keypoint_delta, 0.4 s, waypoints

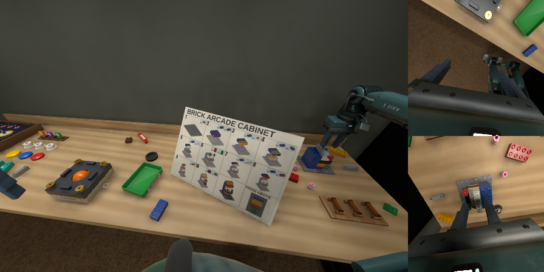R 521 369 443, 0 100 1, -100 0 9, 36. L -435 253 147, 1 100 1, 99 -1 14, 110. Base. Camera 1355, 0 59 80, 100 0 0

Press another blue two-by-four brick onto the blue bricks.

R535491420519501521481501479 L500500500
